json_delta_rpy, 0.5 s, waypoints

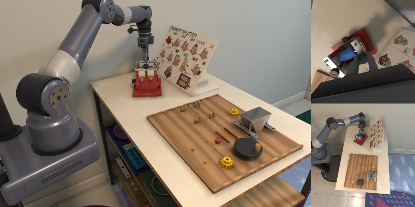R 648 266 1002, 0 1 -100, 79 62 1, 26. Base. Camera -72 -686 1423, 54 67 -51, 76 -65 -3

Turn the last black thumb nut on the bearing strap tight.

{"arm": {"position": {"x": 0.9, "y": -0.1, "z": -0.2}, "rotation": {"roll": 0.0, "pitch": 0.6, "yaw": -57.6}, "grip": 0.00}, "base": {"forward": -0.1, "left": -0.1, "turn_left": 0.0}}
